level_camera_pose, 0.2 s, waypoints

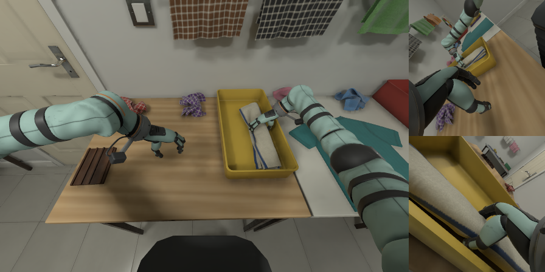R 256 522 446, 1 100 0, -100 1 1, 51, tips 13 10 104, 18 73 105, 4 74 105. L -103 381 240, 0 100 0, -94 0 -34, 43, tips 13 -11 105, 18 -67 106, 3 -67 106. Base. Head 0 43. Camera 542, 0 78 62, 100 0 0
R564630361501600500400501501051t500500500i500500500m500500500 L474595310500600500406500466043t500500500i500500500m500500500 B500500500 E500500

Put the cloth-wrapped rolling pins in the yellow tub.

R564631362501600500400501501036t501520497i500486499m500492499
